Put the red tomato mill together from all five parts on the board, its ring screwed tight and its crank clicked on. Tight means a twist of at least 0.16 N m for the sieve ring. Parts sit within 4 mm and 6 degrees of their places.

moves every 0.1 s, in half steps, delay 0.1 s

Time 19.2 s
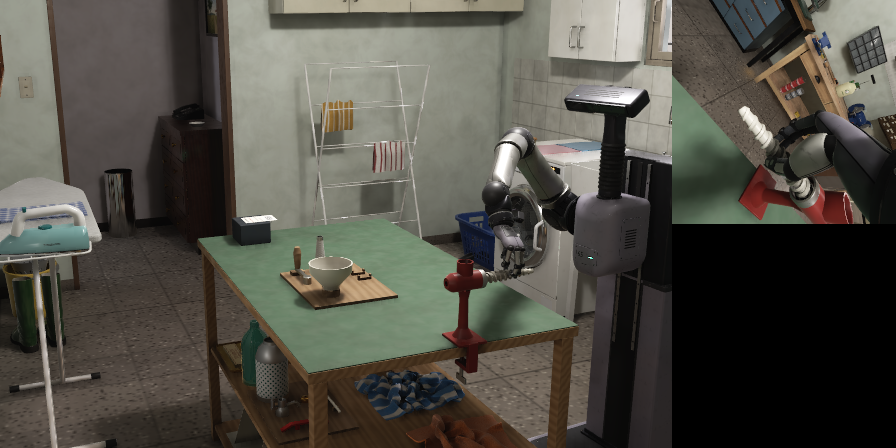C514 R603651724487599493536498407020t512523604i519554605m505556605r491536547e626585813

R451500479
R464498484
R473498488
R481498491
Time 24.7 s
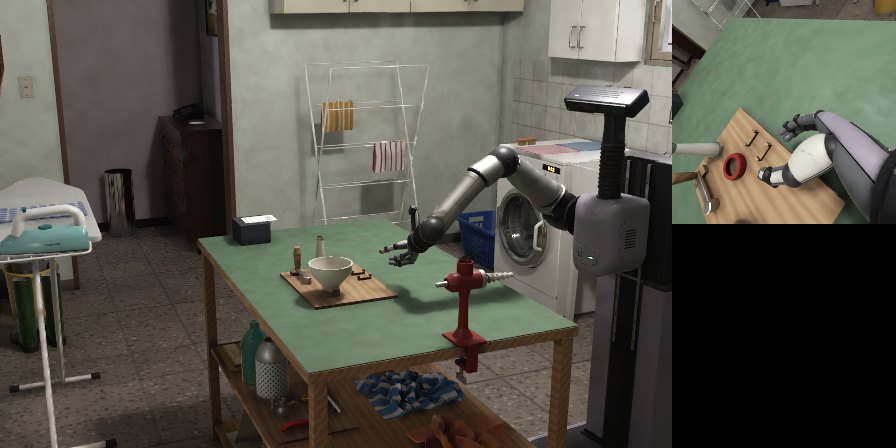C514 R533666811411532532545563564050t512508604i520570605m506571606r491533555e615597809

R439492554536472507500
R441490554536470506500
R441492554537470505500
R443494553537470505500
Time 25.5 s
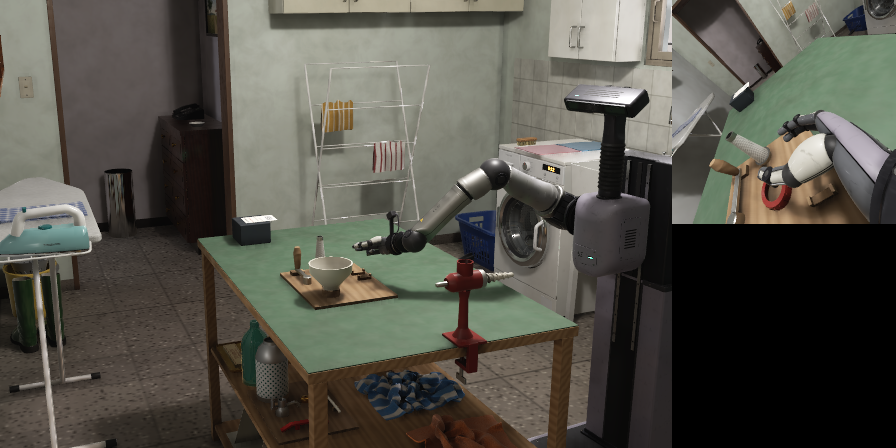C514 R512665830402518508513528595050t512508604i520570605m506571606r491533555e610606808

R454512554536468501500
R459514550531470501500
R465516545528474503500
R477514535521480502500
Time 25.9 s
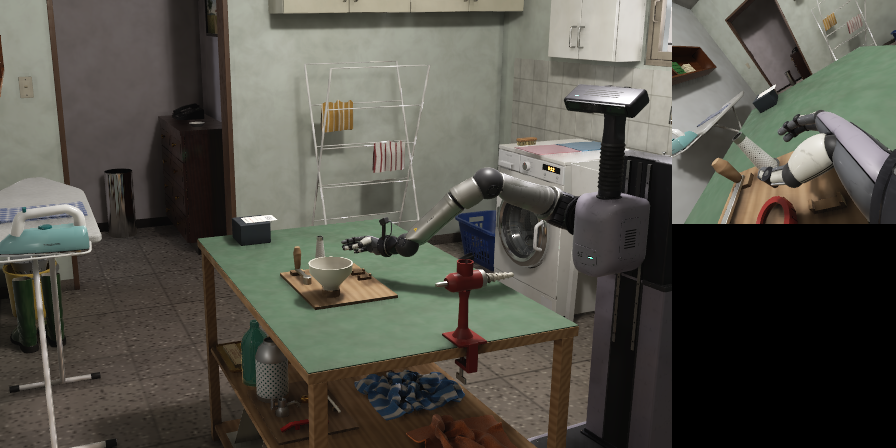C514 R504667839402517494495508600050t512508604i520570605m506571606r491533555e606613810

R485508525513486500500
hold
R499500503
R502498499503500501500
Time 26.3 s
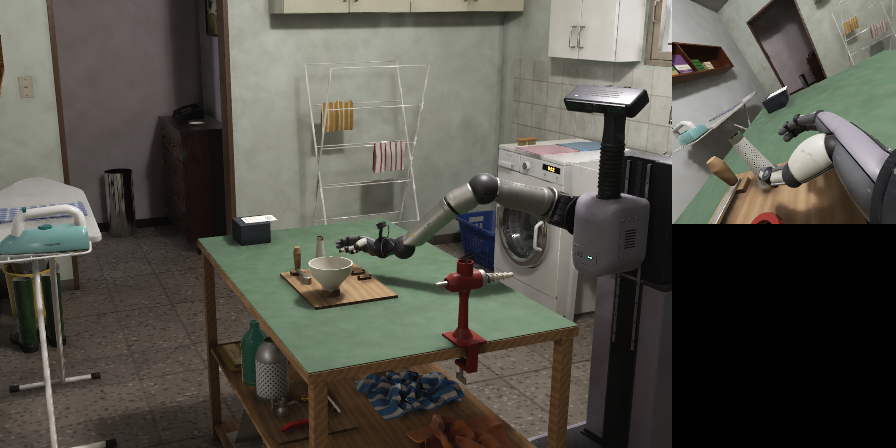C514 R501669842402518487487501599050t512508604i520570605m506571606r491533555e603617812

hold
hold
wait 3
R504496498
R504494498
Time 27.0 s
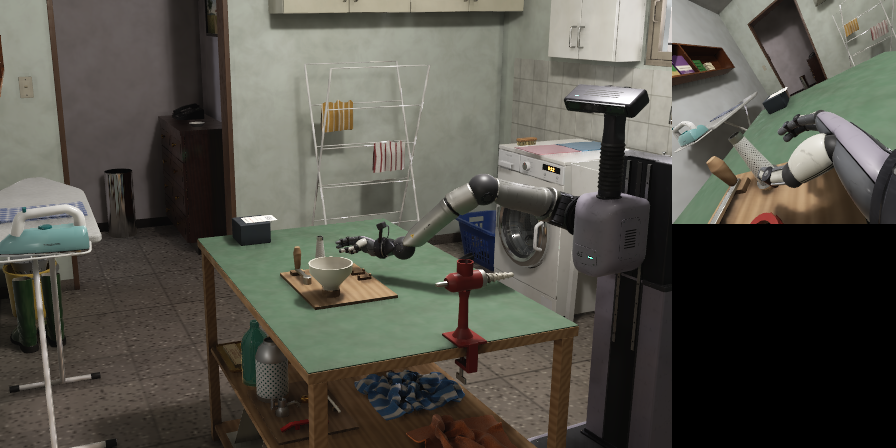C514 R501669842402518488487500599050t512508604i520570605m506571606r491533555e603618812

hold
hold
hold
R487504500
R471508498498500501500
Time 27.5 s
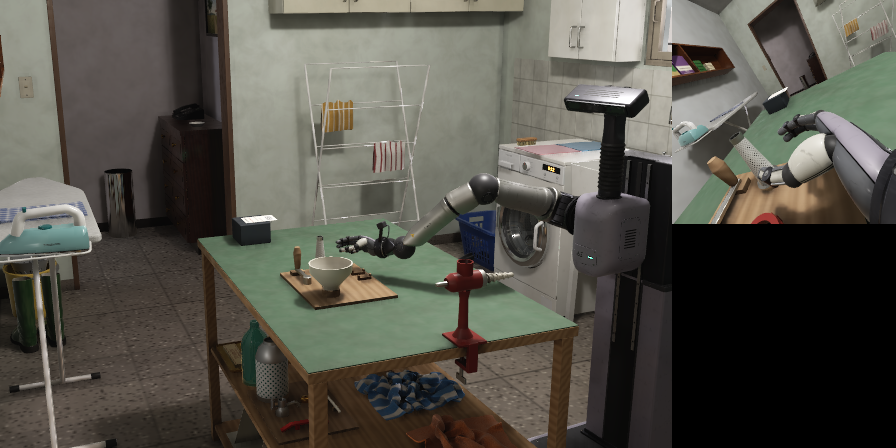C514 R501669842402518488487500599050t512508604i520570605m506571606r491533555e603617812

R460514499e482540524
R457514498
R458514495
R457512493
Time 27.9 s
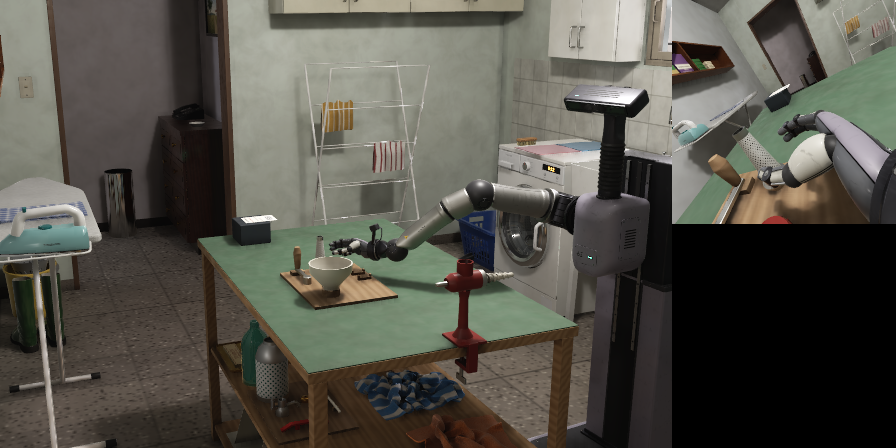C514 R495671842402517487487500599050t512508604i520570605m506571606r491533555e601623815

R462512493
R466510494
R479504497
hold
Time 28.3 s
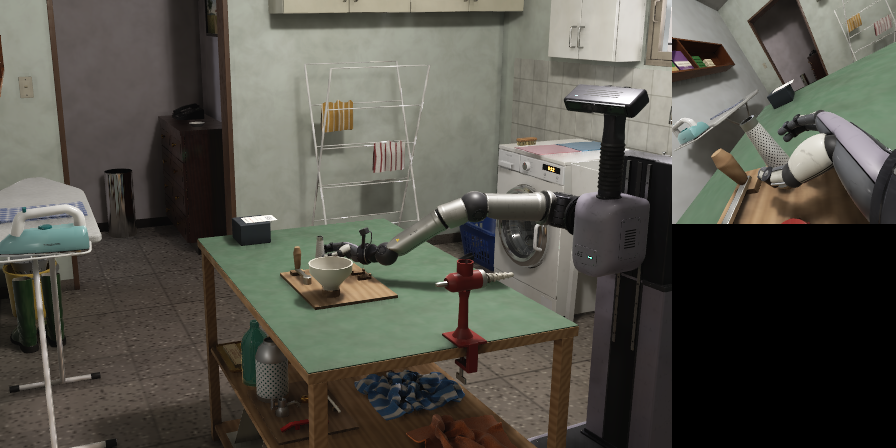C514 R487673841402517488487500599050t512508604i520570605m506571606r491533555e598633819

hold
Rt500505500i500496500m500496500
R502498499t500506500i500495500m500495500
Ri500495500m500495500
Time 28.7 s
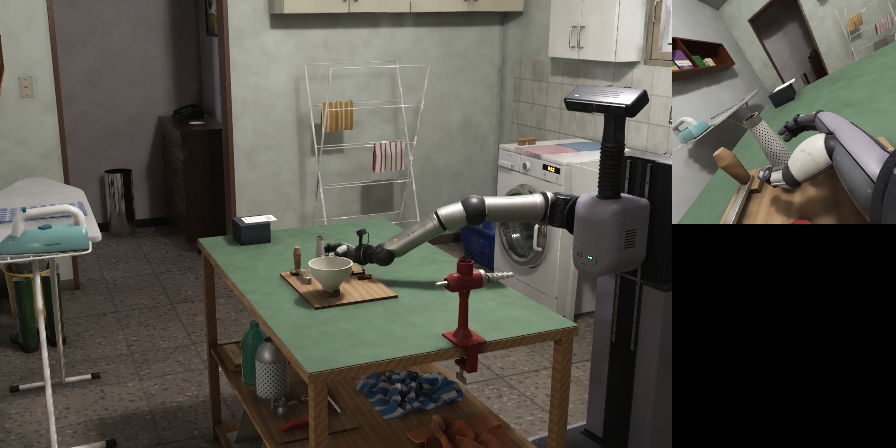C514 R486674841402517487487500599049t512509604i520570605m506570606r491533555e598635820

Rt500504500i500495500m500494500
Rt500504500i500495500m500494500
Rt500504500i500495500m500494500
Rt500504500i500495500m500494500
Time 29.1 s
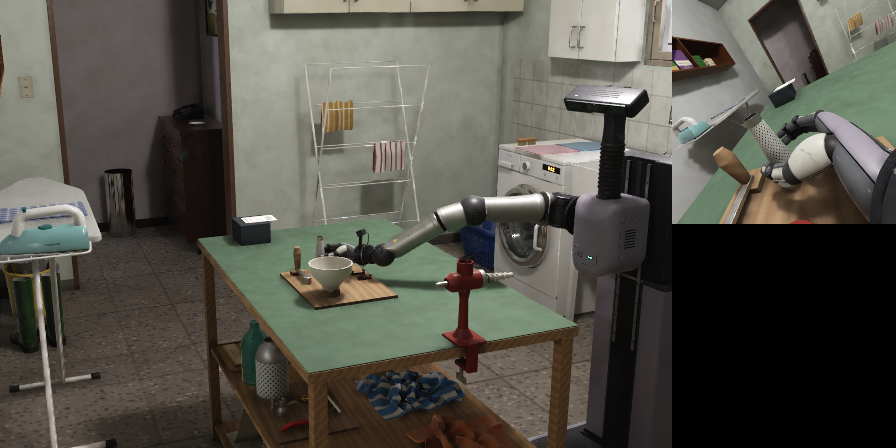C514 R486674841402517487487500599036t513515604i520563605m506563606r491533555e598635820

Rt500504500i500495500m500494500
Rt500504500i500495500m500494500
Rt500499500i500495500m500499499
Rt500499500i500495500
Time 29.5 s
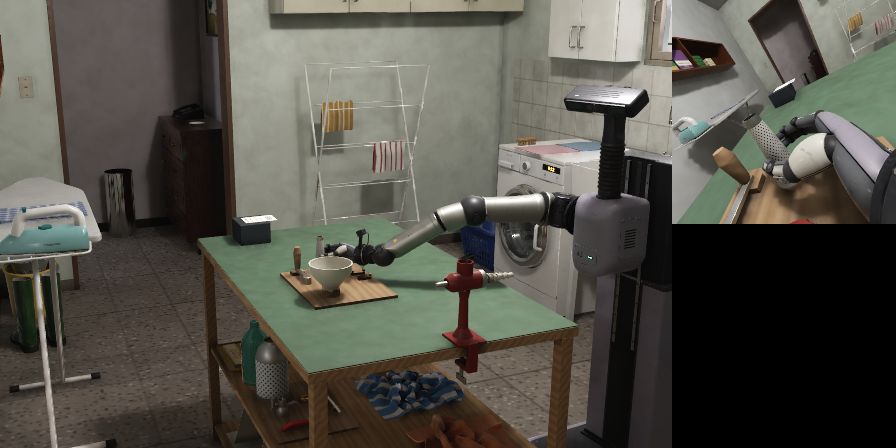C514 R486674841402517487487500599026t513518605i520557605m506557606r491533555e598635820

Ri500494500
Rt500506499i500499499m500497499
Rt501513498i499497499m499494499r500501498
Rt501518496i499495498m499492498r500500497
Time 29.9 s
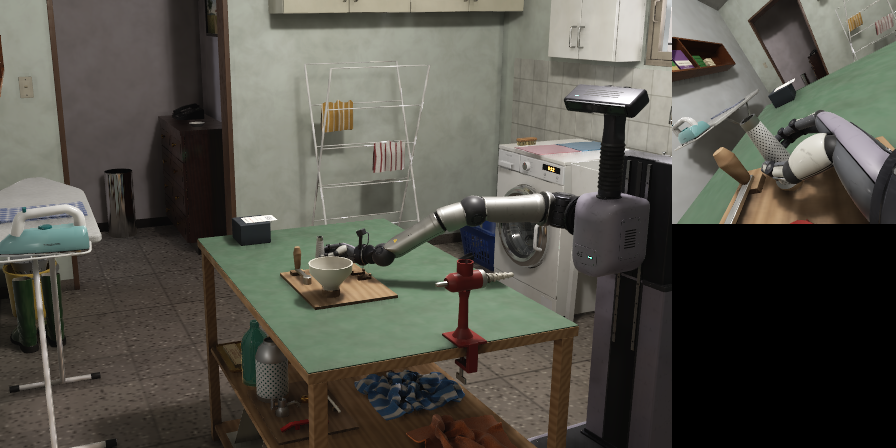C514 R486674841402517487487500599026t513517605i520553606m506556605r491533555e598635820

Rt501517496i499493498
Rt501517496i499491498m500491497r500500498
Ri499491497r500500498
Rr500500498
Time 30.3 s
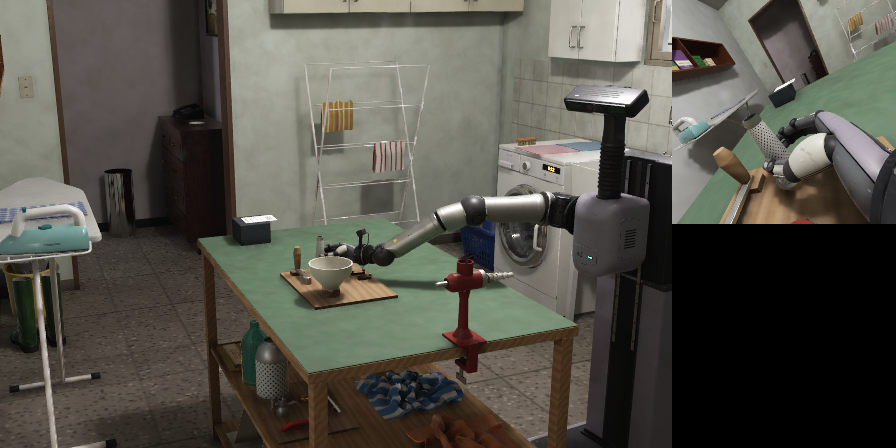C514 R486674841402517487487500599023t513519605i520554606m505556605r491534552e598635820

Rr500500498
hold
Ri499493498r500501498
hold
R502486499
R502468499r500501498
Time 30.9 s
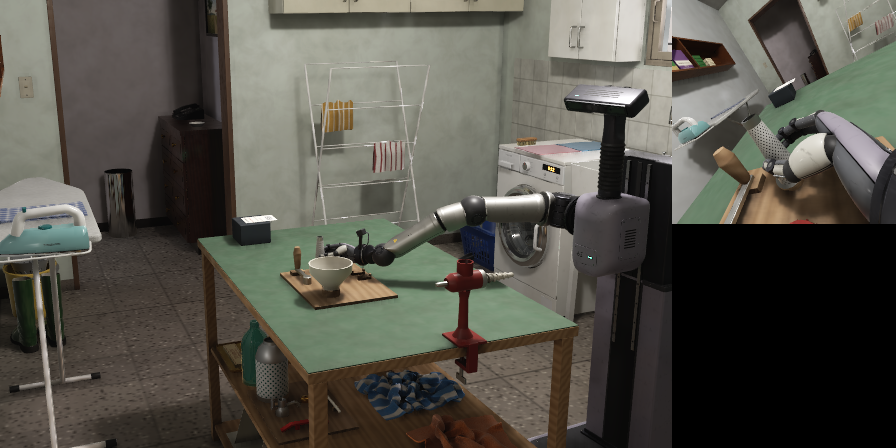C514 R486674841402517487487500599023t513519605i520554605m506555605r491535549e598635820

R511446499497504499500
R525430497490510498500
R542426496482518495500
R557434494475524494500
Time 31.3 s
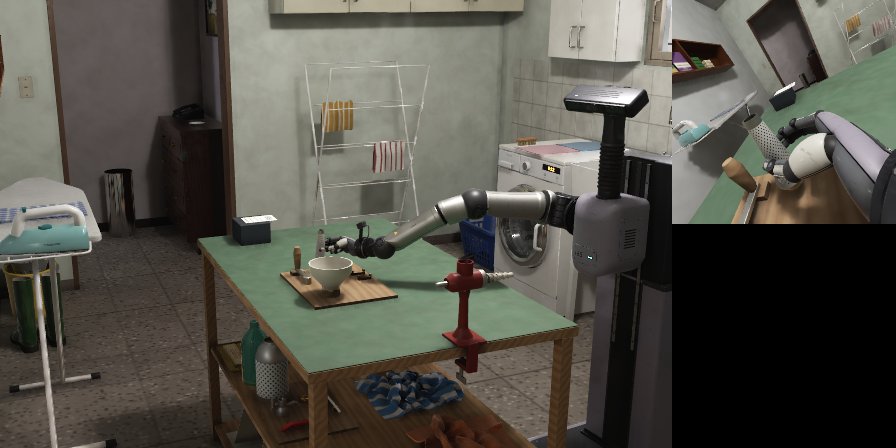C514 R487667841402518489489502599023t513519605i520554605m506555605r491536547e599628819

R567446493472530491500
R573460491469532490500e533414505
R573470491468532488500e533424514
R572476489466532489500
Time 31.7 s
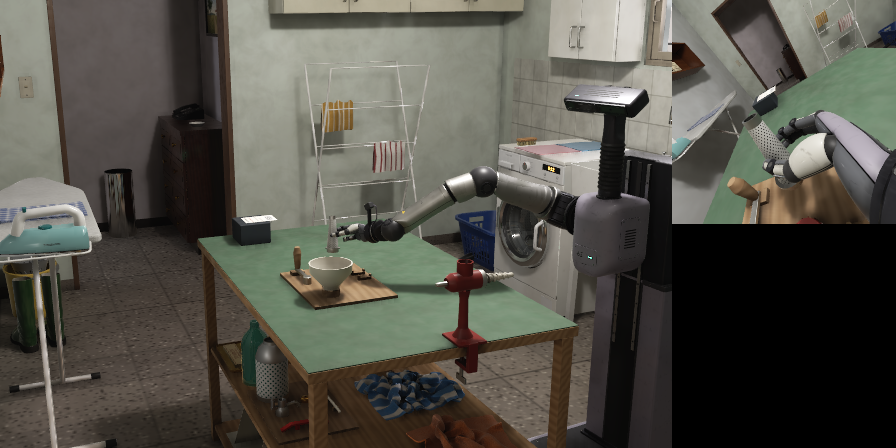C514 R497657840402521502506518598023t513519605i520554605m506555605r491536547e604611817

R572482489466532489500
R573486486466534489500
R573490486466534489500
R572492484466532489500
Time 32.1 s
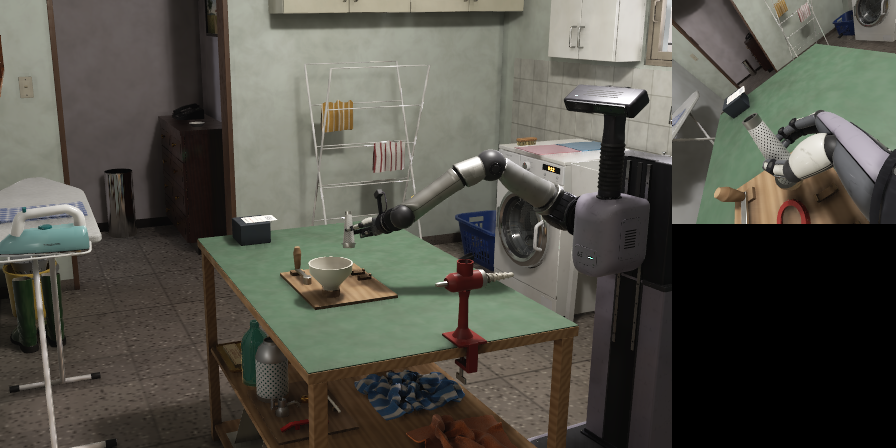C514 R511654839406530517528538588023t513519605i520554605m506555605r491536547e611598820

R571496483466532489500
R572498480466532489500
R571500478467534486500
R571504476467532486500
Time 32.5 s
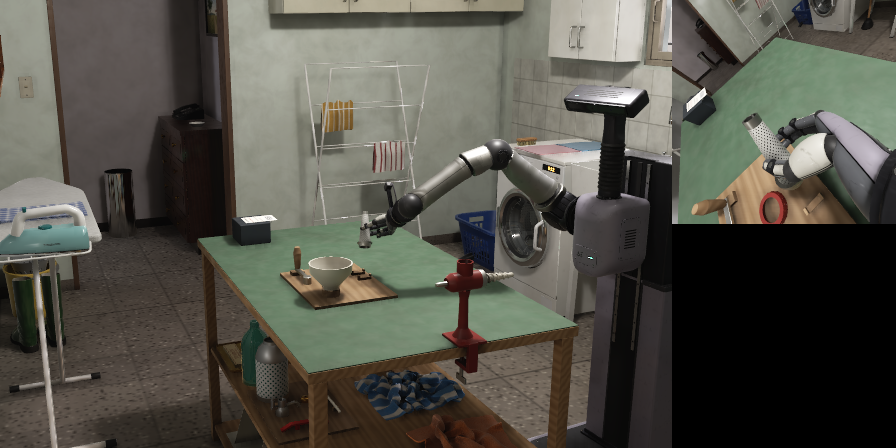C514 R522654837411538526544551574023t513519605i520554605m506555605r491536547e614593822

R570506474466532487500
R571510472466532489500
R571512467466532489500
R571514463466532489500
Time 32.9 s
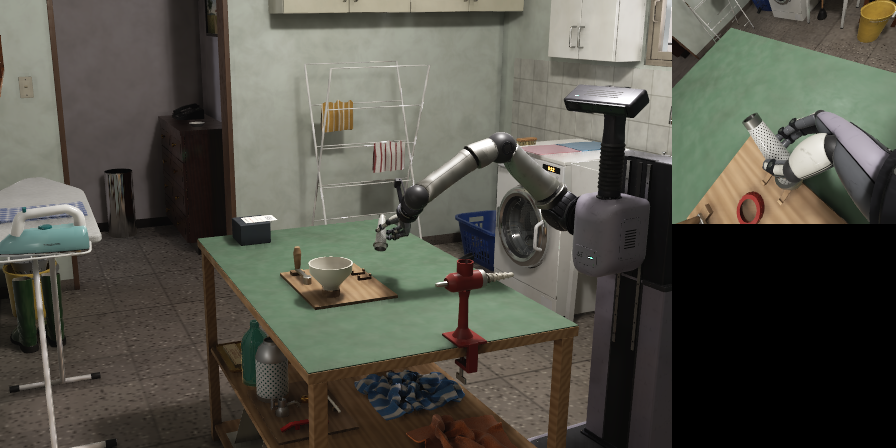C514 R534655833420550533560560553023t513519605i520554605m506555605r491536547e618589826

R570514461466532487500
R570516457466532487500
R570518452467532486500
R570520446467532486500e504494522
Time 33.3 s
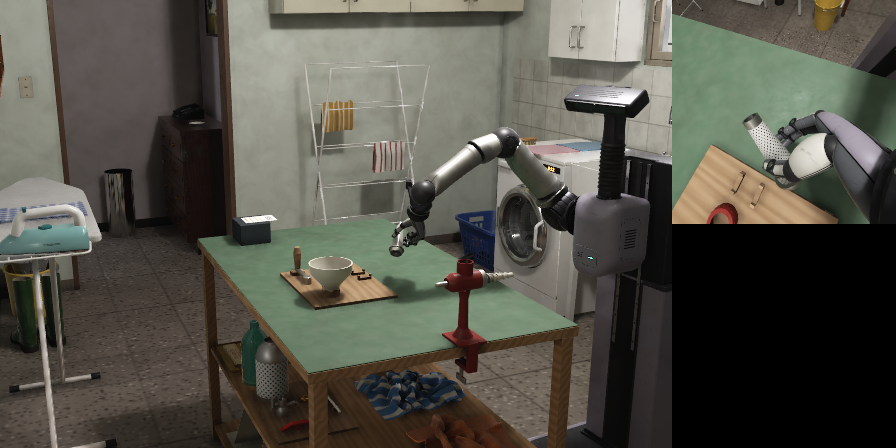C514 R546658826431563536572564528023t513519605i520554605m506555605r491536547e620586829

R570522441467532486500
R571522434467532486500
R570520428467532486500
R572518423467530486500t502517496i498493498m499490496r500501500
